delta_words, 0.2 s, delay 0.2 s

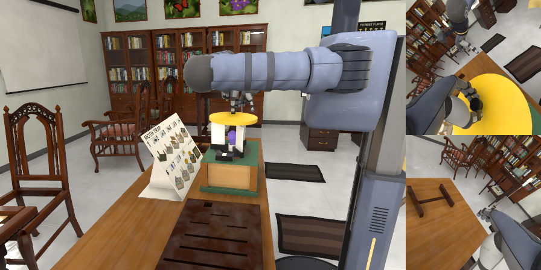R 232 261 1298, -5 100 -1, -30 0 95, 96, tips 14 -27 114, 21 121 115, 4 122 115, -12 122 112, -28 115 94. L 125 197 1000, 0 100 0, -22 0 -97, 22, tips 16 -27 125, 24 -64 126, 7 -64 125, -10 -43 56, -22 -42 51. Base. Camera 501, -1 30 95, 100 2 0

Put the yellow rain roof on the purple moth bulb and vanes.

R right 0t502499500i500500500m500500501l499503497 L left 1 down 7 away 2 tipaway 1 tipright 1 close 15t502482495i498511497m499507497r500500500l500500500 B500500500
